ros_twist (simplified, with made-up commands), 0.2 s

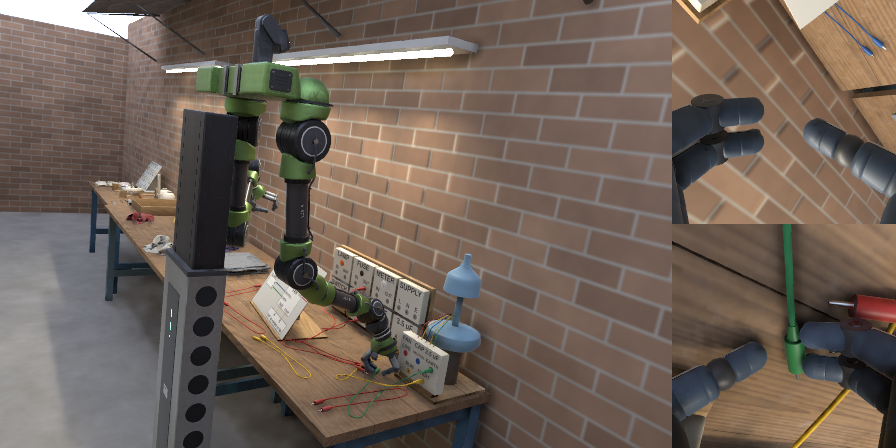R 476 -231 4, 10 17 -98, -57 82 9, 21, tips 0 -19 130, 12 18 130, -12 19 131. L 360 505 419, 75 -1 -66, -48 69 -55, 24, tips 0 21 130, 12 -20 131, -12 -20 131. Base. Camera -592 -1460 808, 54 82 -19, 84 -53 13

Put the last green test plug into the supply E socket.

right_twist: {linear: {x: -0.005, y: 0.011, z: 0.002}, angular: {x: 0.00, y: 0.00, z: 0.00}}
right_gripper: {position: 0.021}
right_thumb: {thumb_x: 0.000, thumb_y: 0.000, thumb_z: 0.000}
right_index: {index_x: 0.000, index_y: 0.000, index_z: 0.000}
right_middle: {middle_x: 0.000, middle_y: 0.000, middle_z: 0.000}
left_twist: {linear: {x: 0.000, y: 0.000, z: 0.000}, angular: {x: 0.00, y: 0.00, z: 0.00}}
left_gripper: {position: 0.024}
left_thumb: {thumb_x: 0.000, thumb_y: 0.000, thumb_z: 0.000}
left_index: {index_x: 0.000, index_y: 0.000, index_z: 0.000}
left_middle: {middle_x: 0.000, middle_y: 0.000, middle_z: 0.000}
cmd_vel: {linear: {x: 0.000, y: 0.000}, angular: {z: 0.00}}
